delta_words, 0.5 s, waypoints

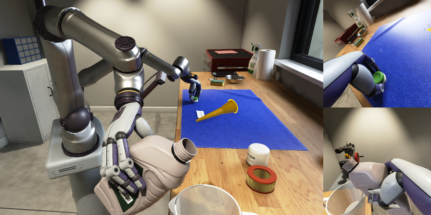R -33 269 327, 46 78 -41, -51 -14 -85, 62, tips 16 14 137, 26 92 138, 5 93 138, -16 94 134. L 184 439 1202, 0 100 -1, -67 0 -75, 34, tips 17 -26 136, 25 -77 138, 6 -77 137, -14 -72 134. Camera 470, -1 38 92, 100 3 0

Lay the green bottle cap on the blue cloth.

R left 2 away 1 tipaway 1 tipleft 2 close 15t507564473i497461490m500475494r501491499 L down 1 away 1 close 15t502485496i499510498m500505498r500500500
